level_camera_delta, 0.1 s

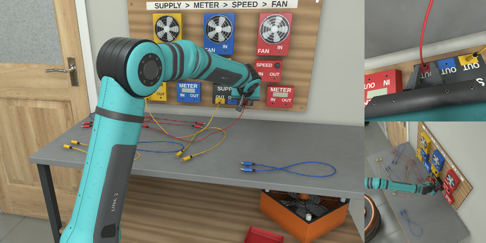R 266 399 1210, 17 65 74, -98 0 22, 24. Camera 499, -1 37 93, 100 2 0

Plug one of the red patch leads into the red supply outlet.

R499499499500500500500
